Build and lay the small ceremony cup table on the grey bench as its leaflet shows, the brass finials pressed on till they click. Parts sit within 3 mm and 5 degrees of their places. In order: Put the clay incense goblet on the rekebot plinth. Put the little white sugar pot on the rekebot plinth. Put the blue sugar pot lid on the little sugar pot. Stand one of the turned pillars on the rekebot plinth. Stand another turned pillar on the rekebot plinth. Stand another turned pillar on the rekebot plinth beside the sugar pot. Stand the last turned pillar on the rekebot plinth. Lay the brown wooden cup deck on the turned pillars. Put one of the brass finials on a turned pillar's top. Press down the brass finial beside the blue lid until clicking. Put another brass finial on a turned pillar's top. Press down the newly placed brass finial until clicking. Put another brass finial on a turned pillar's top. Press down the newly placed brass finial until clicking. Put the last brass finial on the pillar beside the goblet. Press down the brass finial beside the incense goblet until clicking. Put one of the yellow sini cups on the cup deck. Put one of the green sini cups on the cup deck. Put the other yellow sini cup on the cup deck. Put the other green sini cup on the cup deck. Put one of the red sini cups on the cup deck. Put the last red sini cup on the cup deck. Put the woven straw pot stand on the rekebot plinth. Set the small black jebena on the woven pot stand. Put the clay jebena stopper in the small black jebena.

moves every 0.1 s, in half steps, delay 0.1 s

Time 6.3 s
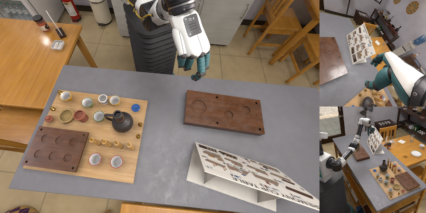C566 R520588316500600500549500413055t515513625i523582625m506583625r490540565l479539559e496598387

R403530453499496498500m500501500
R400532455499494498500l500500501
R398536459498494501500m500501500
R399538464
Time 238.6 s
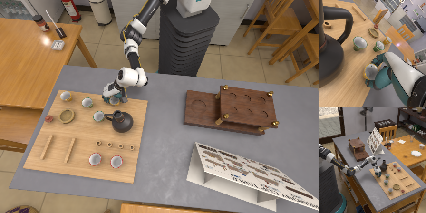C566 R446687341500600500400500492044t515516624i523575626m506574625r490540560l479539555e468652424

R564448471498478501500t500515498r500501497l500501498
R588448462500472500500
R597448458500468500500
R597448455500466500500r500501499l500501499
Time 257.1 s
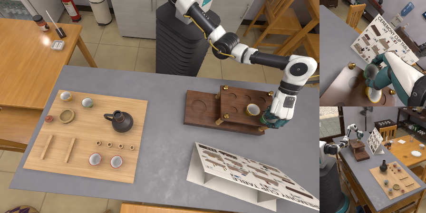C566 R628648307500600500489500401044t515517624i524576625m506575625r490543556l478542551e588633392

R519520531
R504518512
hold
hold
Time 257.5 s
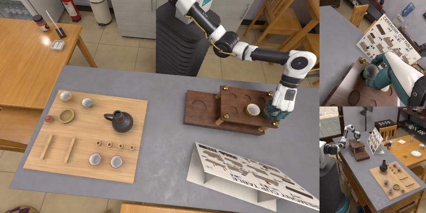C566 R632651312500600500489500401044t515517624i524576625m506575625r490543556l478542551e589636395

R501496504
hold
R500500503
R500508503
R500514503
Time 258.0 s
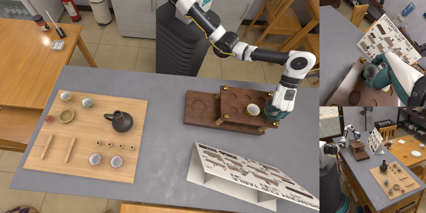C566 R632652313500600500489500401044t515517624i524576625m506575625r490543556l478542551e589636395

R500516503
R500512503
hold
hold
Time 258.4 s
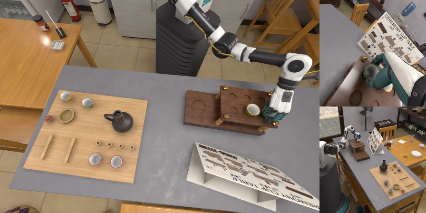C566 R632655312500600500489500401044t515517624i524576625m506575625r490543556l478542551e589638395

hold
Rt500507499i500496499m500496499
Rt500499500i500500501m500499500
Rt500498500i500502500m500502500
Rt500496500i500504500m500504500
Rt500491500i500510499m500511500r500499502l500499501
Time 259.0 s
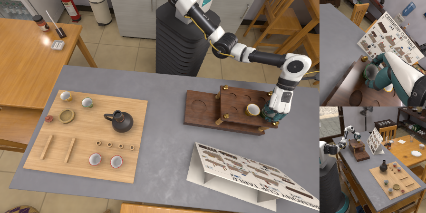C566 R632655312500600500489500401051t515513624i524579625m506579625r490543556l478542551e589638395

Rt500492500i500509500m500509500r500497503l501497503
Rt500495500r500498506l501498505
Rt500499500r500499504
R500484503l500500502
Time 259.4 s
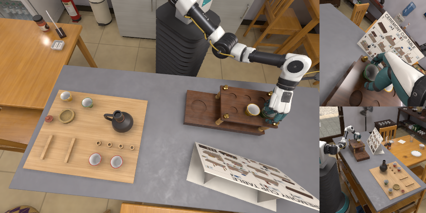C566 R632655312500600500489500401065t515507624i524587626m506586625r490540561l479539556e589638395

R500462503r500500502l500500502
R482450497
R454454488r500500502l500500502
R423468475r500500502l500500502
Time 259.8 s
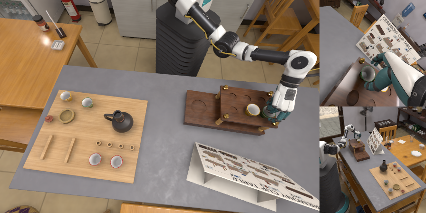C566 R627648311500600500489500401065t515507624i524587626m506586625r490540564l478539558e588636393

R401476467r500500502
R389486461r500500502l501500502
R385488462
R386490464500498500500
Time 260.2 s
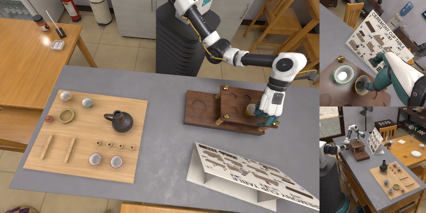C566 R608646303500600500490500401065t515507624i524587626m506586625r490540566l479539560e577641386

R385490462
R387492462
R390496463
R405496468
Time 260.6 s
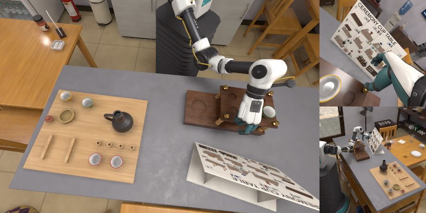C566 R583645295500600500490500400065t515507624i524587626m506586625r490540566l479539560e561644378

R424496476
R453494486
hold
R496496501
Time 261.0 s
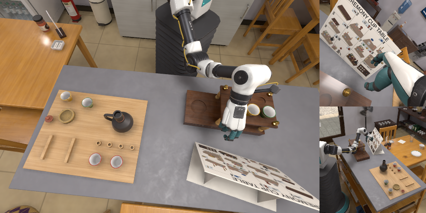C566 R575645292500600500490500400065t515507624i524587626m506586625r490540566l479539560e552645375

hold
hold
hold
B500499494
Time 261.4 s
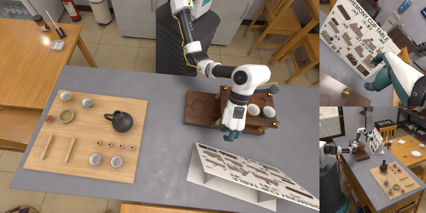C566 R575645292500600500490500400065t515507624i524587626m506586625r490540566l479539560e552645375

B499498483
B498497470
B497495458
B496494447
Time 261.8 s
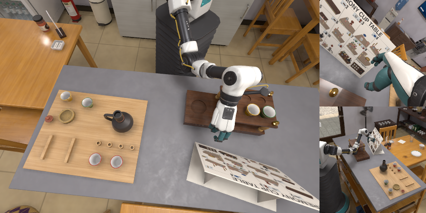C566 R555645290500600500481500402065t515507624i524587626m506586625r490540566l479539560e542645375

B495493437
B495493430
B495492424
B494491421
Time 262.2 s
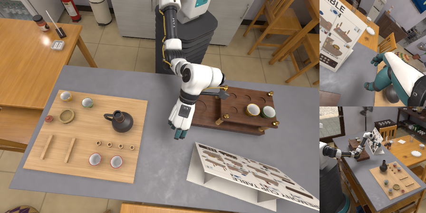C566 R518645294500600500463500407065t515507624i524587626m506586625r490540566l479539560e519645380

B494491420
B494492421
B495492424
B495492430
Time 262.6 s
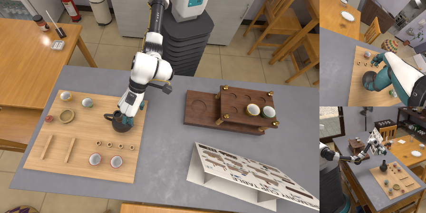C566 R467645309500600500441500419065t515507624i524587626m506586625r490540566l479539560e493645391

B496493438
B496494446
B497496457
B498497469
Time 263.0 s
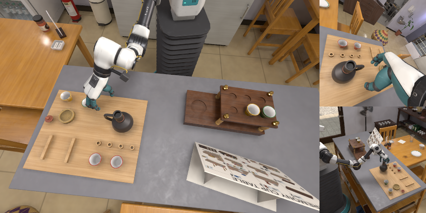C566 R443645323500600500431500428065t515507624i524587626m506586625r490540566l479539560e477645402

B499498482
hold
hold
hold
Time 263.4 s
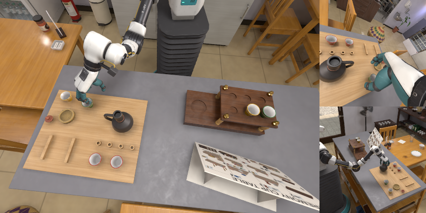C566 R438645326500600500428500430065t515507624i524587626m506586625r490540566l479539560e474645404

hold
hold
R482504509
R461512516
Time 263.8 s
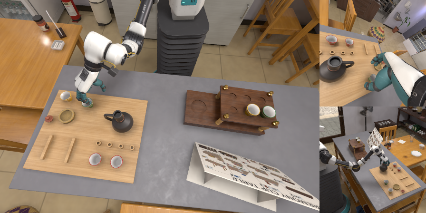C566 R437645326500600500429500430065t515507624i524587626m506586625r490540566l479539560e473645405

R435524527
R418530532
R408534536
R404536537
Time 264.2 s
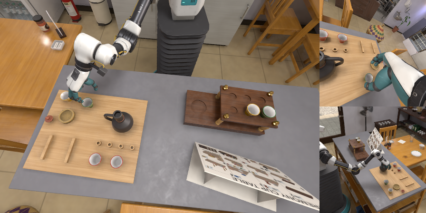C566 R419652332500600500429500430065t515507624i524587626m506586625r490540566l479539560e461647413

R405540535
R406542537
R408544536
R408546536
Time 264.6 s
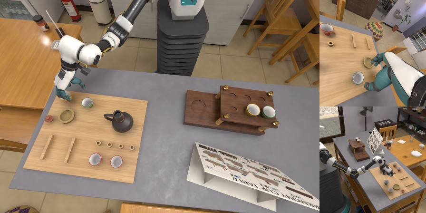C566 R400662339500600501429501430065t515507624i524587626m506586625r490540566l479539560e448646423

R410548534
R410550534
R414548533
R420546531
